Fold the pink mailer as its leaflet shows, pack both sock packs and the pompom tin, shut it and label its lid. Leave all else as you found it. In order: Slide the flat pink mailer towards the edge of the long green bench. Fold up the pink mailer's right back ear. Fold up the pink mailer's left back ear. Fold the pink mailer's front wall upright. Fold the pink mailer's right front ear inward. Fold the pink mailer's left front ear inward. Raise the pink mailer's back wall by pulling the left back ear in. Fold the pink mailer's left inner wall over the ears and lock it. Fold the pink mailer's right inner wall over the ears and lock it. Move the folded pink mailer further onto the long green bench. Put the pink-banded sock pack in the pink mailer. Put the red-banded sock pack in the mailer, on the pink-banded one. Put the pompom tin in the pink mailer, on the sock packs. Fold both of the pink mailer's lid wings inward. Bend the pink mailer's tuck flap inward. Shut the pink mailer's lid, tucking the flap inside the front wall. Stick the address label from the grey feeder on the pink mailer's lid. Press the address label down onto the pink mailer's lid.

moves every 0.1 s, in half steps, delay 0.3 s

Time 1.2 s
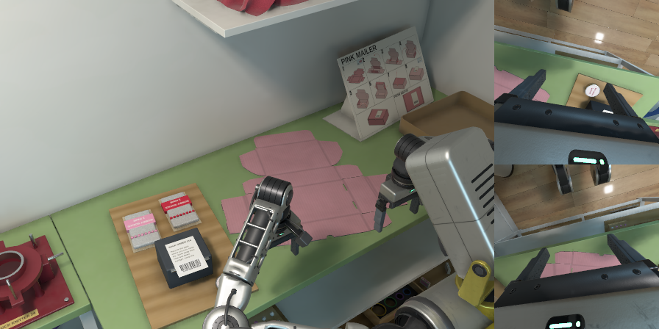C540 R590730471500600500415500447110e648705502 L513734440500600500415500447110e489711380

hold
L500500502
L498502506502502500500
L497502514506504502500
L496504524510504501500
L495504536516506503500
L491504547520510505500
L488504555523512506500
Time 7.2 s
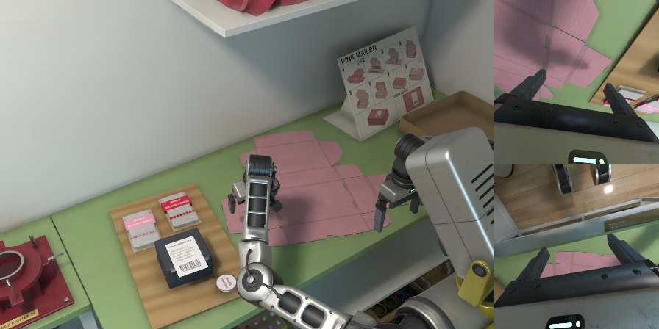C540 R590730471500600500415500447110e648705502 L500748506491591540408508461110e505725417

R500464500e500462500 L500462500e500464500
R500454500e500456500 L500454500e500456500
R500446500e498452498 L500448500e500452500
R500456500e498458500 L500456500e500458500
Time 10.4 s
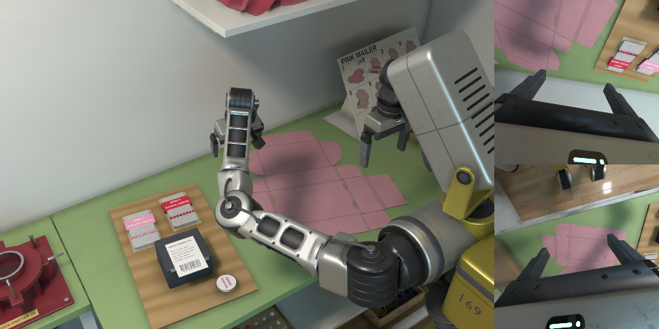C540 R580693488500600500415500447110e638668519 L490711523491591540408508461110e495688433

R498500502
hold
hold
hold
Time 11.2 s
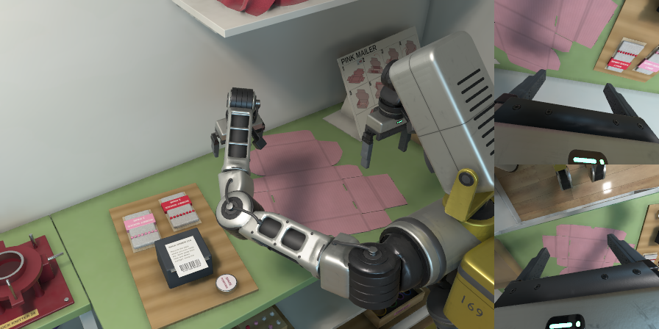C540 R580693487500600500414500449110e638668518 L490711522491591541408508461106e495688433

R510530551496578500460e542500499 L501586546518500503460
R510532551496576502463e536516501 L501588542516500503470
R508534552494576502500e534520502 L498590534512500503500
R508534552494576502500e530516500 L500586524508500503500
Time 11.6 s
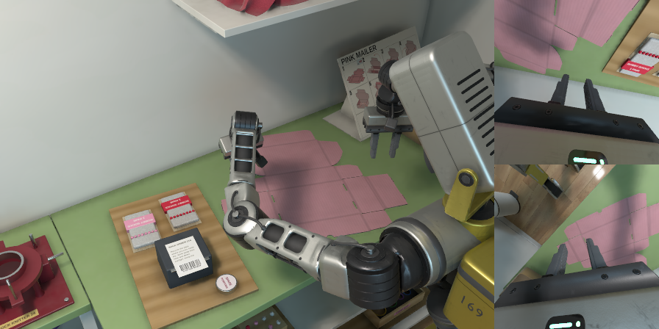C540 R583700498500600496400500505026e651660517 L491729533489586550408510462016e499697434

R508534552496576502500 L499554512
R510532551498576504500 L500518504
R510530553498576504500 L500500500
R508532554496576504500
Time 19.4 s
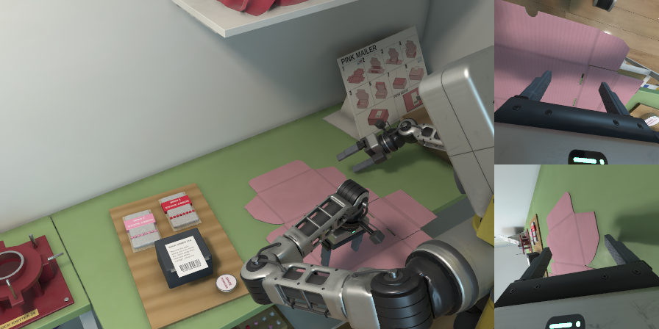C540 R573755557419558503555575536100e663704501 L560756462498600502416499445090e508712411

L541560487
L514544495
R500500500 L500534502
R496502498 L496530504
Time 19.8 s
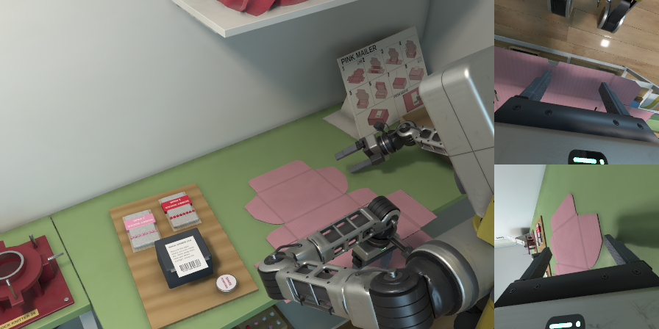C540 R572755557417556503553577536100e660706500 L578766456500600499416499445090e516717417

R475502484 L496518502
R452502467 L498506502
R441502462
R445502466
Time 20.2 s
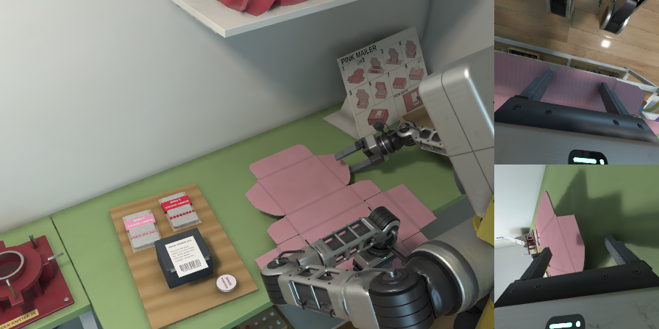C540 R571755557417556503553577536100e660706500 L578773456500600500416500445091e518720416

R466502478
hold
R500500500
hold
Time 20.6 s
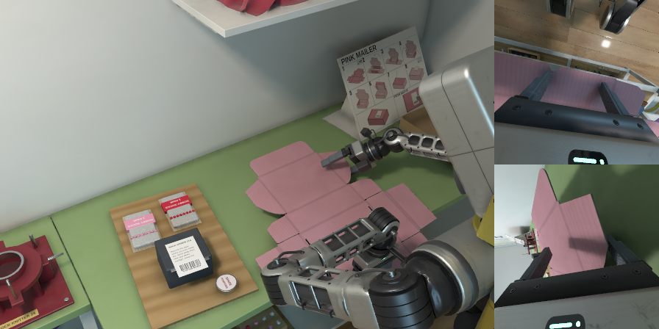C540 R560756549417556503553577536100e657706500 L578773456500600500416500445091e518720416

L498498500
L500482500
L498462504502498502500
L487444519513500507500
L475438538521500517500
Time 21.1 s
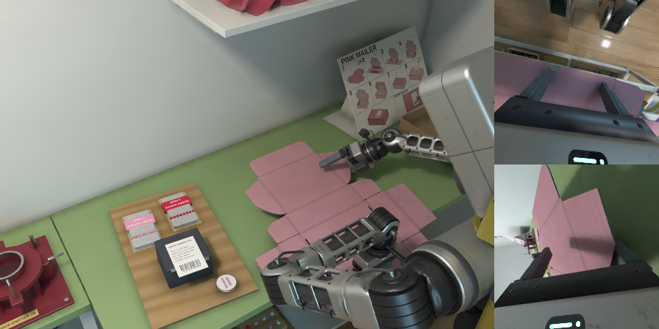C540 R559756549417556503553577536100e656706500 L578773456500600500416500445091e518720416

L462454559527500520500
L453474573527500520500e491474511
L445488578527500520500e494482506
L445496578527502520500
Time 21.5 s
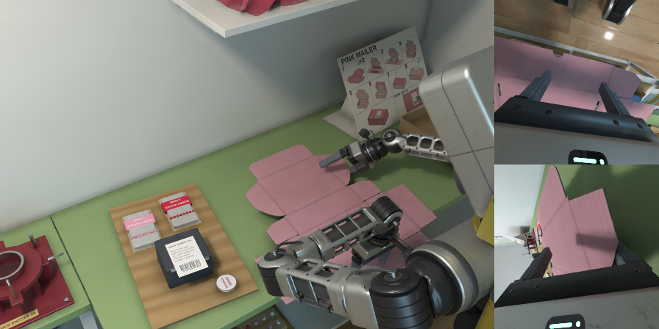C540 R559756549417556503553577536100e656706500 L575762460494599508417499445090e516714419

L441506572529502520500
L442516562527500518500
L462528537517500511500
L487534511
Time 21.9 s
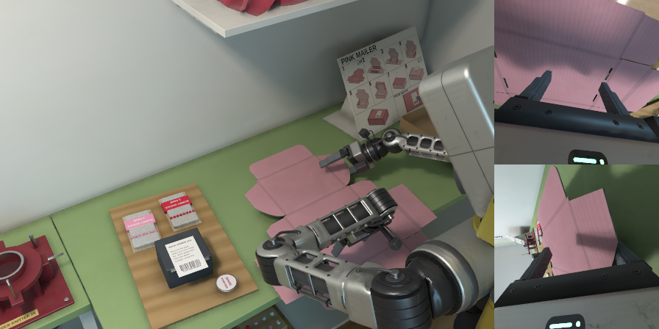C540 R559756549417556503553577536100e656706500 L563759477479593529417498445090e515709421

L500538500
R500494498 L502534498
R503472490504504502500 L502526496
R507448479508508503500
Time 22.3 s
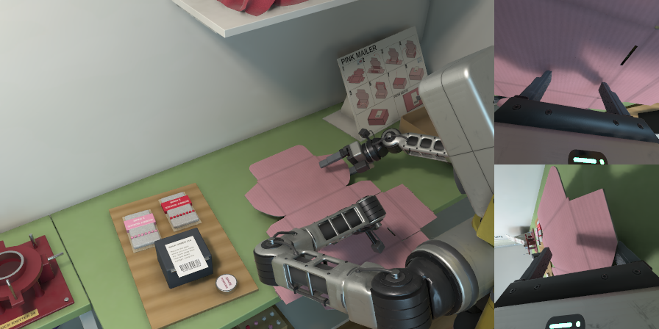C540 R559756549417556503553577536100e656706500 L555764486471587541417498445090e514710420

R508438471510510503500
R510438467510508503500 L502514496
R515442459518496501500
R522448448526484498500
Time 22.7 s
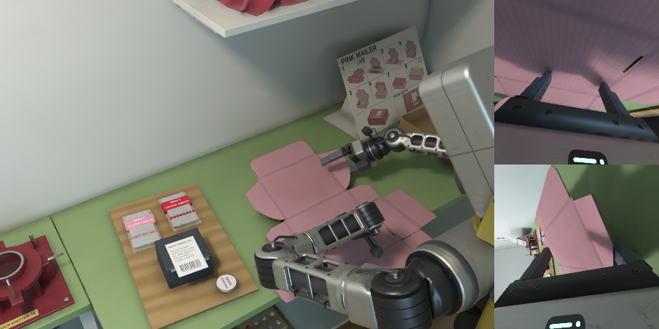C540 R560750546417555507553576536101e663703501 L555767486472586542417500445090e514711419

R526454442530478496500
R530462438530478494500
R534470436530478494500
R537476433530478494500e553474482
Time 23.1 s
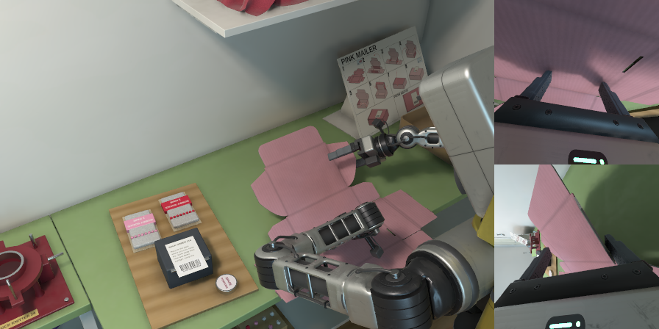C540 R564738538416552514552571548101e674693502 L555767486472586542417500445090e514711419

R541486429528474494500e549476481
R545494429524468492500
R547504429521464490500
R547512429521464490500
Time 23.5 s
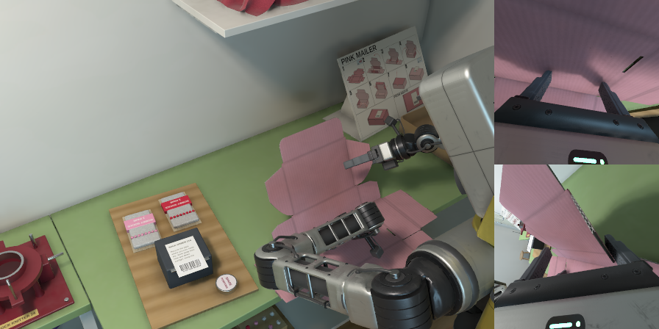C540 R572731524416553513545554571101e686686499 L555767486472586542417500445090e514711419

R549520430522464492500
R550528434520464493500
R546534441512468493500
R539534451508476495500
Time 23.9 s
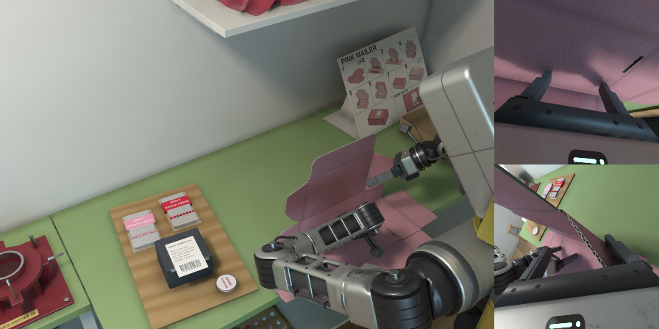C540 R582731509417556503528537588101e697684494 L555767486472586542416500445090e514711419

R507510491506492500500
R474486534506506504500
R456478557508512505500
R452482563506516506500
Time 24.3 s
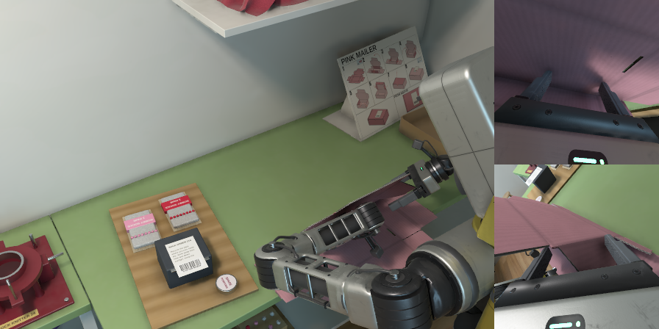C540 R592737496420560491508525596101e704685488 L555767486472586542416500445090e514711419

R447488568498522506500e456498531
R445494572490528507500e446496534
R445506572483530509500
R447512572481528509500
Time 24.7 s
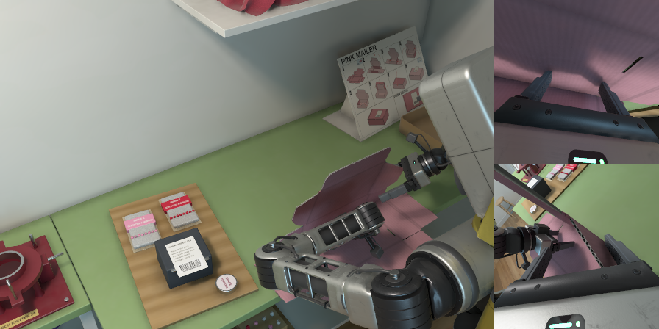C540 R585733506418557500514520597100e699685492 L555767486472586542416500445090e514711419

R451518570478524508500
R462522565474520506500
R508518552476516504500
R557512538480514503500
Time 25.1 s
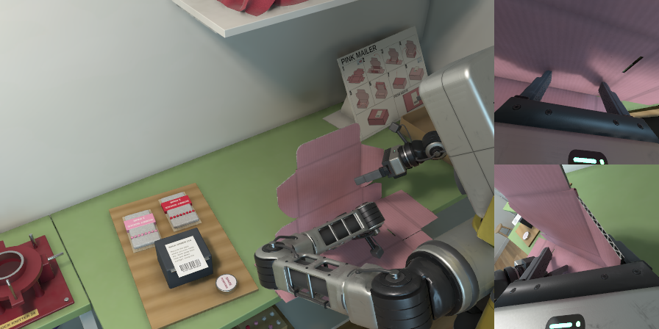C540 R574734521416553511532531590101e688686498 L555767486472586542417500445090e514711419

R580506532480514503500
R576506527482512503500
R545504517490508503500
R515502507
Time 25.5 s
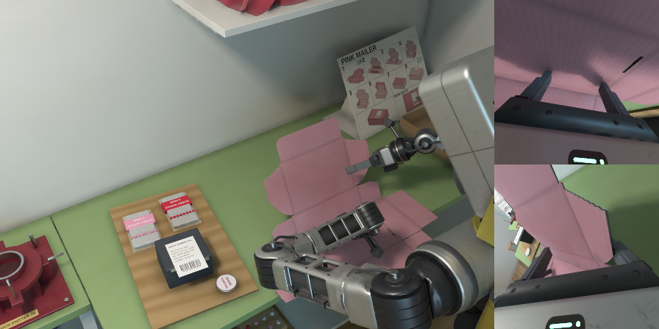C540 R575737531416553513541547578100e686690499 L555767486472586542417500445090e514711419

hold
hold
hold
hold
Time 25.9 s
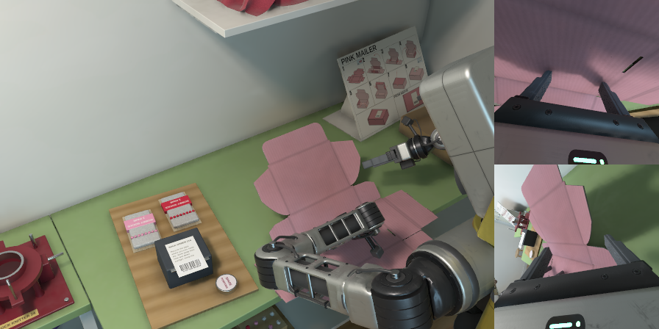C540 R585738535416552513545554572100e693691495 L555767486472586542417500445090e514711419

R498504502
hold
R500502502
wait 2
R509524513484508503490
R520546525468518506500
R522554529463522509500
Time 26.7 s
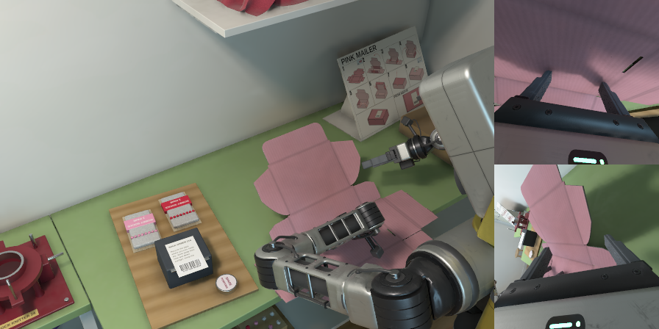C540 R585738535416552513545554572100e693691495 L555767486472586542417500445090e514711419

R520552527465522508500
R509552519466520506500
R495550508472518506500
R473536492484510503500
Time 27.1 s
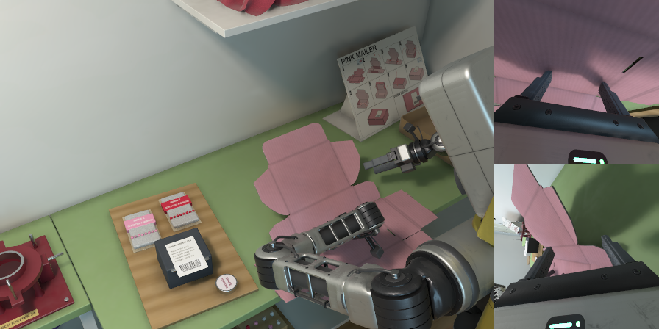C540 R589745539415551513549568555090e692696494 L555767486472586542417500445090e514711419

R460520475494504500490
R474496466504500494500
R497480462509500485500
R503472458511500483500e513430511
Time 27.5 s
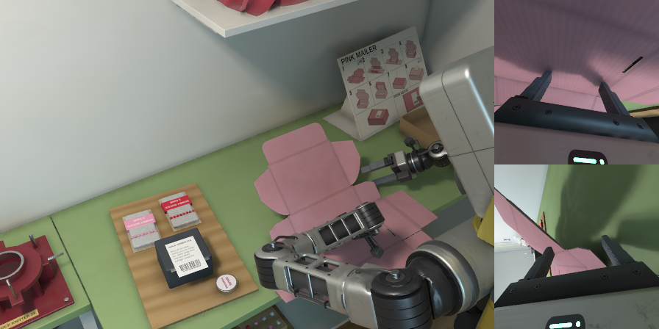C540 R588756541415550513551579534090e689702494 L555767486472586542417500445090e514711419

R503478458509500483479e507444508
R499486462507498485500e502454506
R494492464507498487500e498476504
R492494466507500487500e500498500
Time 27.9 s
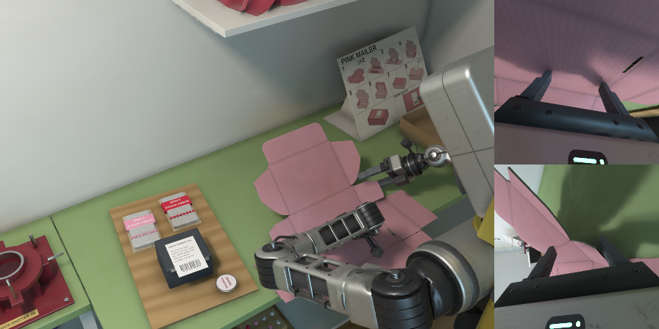C540 R585752533419557516558572538081e689691497 L555767486472586542417500445090e514711419

R492494468507502487480e498504500
R484500467511500483500
R471508464514500477490
R462520467514500477500
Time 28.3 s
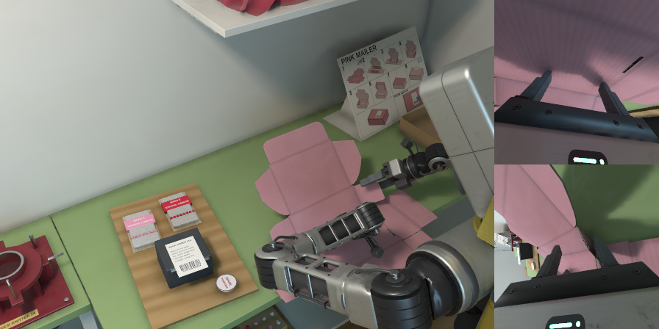C540 R584750525425564519565563543060e689686497 L555767486472586542417500445090e514711419

R454528475515500479494
R453534489511500483500
R456540499507500485500
R466542506503500490500
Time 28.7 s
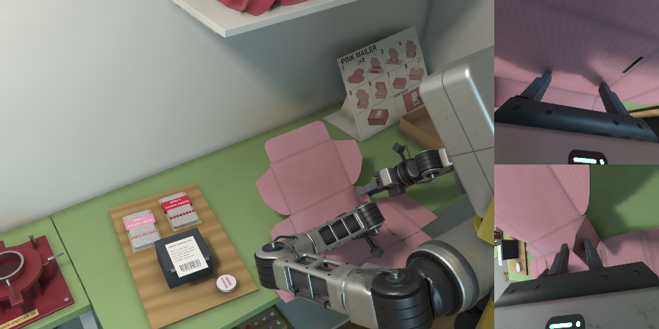C540 R579751517436572526573548548030e683689500 L555767486472586542417500445090e514711419

R477542510
R489532509e480508501
R494514506
R498506504500500500500
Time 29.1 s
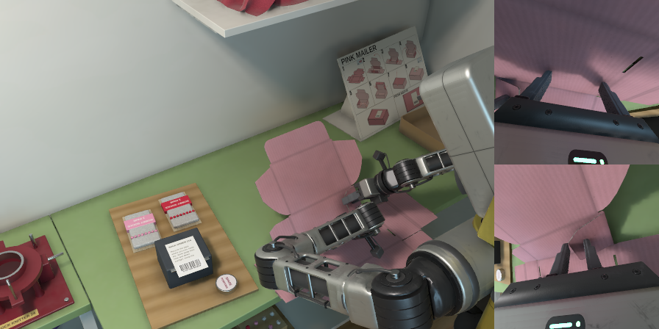C540 R569757516444576532578536551026e669693503 L555767486472586542417500445090e514711419

hold
R510482493
R529448480
R542438469 L500500496
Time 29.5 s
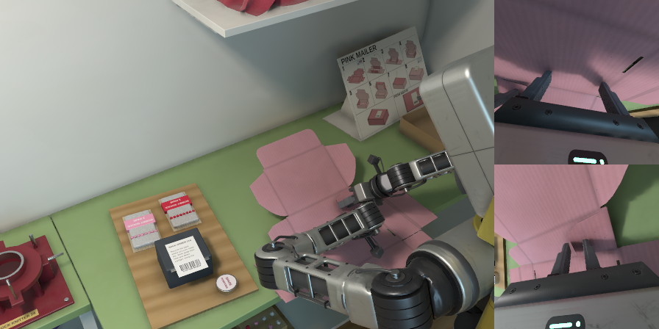C540 R568761517444577532578536551024e666695503 L555767486472586542417500445090e514711419

R547458459500500500540e552476492 L500480496
R537488461497498492540 L479466493505500492500
R518512473492496478540 L445462486518498475500e430492421
R501526482488496471526 L420468479528498464500
